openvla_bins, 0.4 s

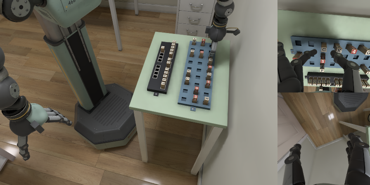R -285 134 634, 7 58 81, 59 -68 44, 126, tips 0 -75 145, 23 74 147, 0 74 147, -23 74 147. L 372 -215 1046, 7 59 81, -27 79 -55, 37, tips 0 28 145, 23 -102 129, 0 -26 147, -23 -102 129. Base. Camera 803, -7 -59 -81

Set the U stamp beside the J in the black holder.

128 128 128 128 128 128 255 128 128 128 128 128 128 128 128 128 128 128 128 130 135 138 128 128 128 37 128 125 128 128 128 128 128 132 128 128 128 128 128 128 128
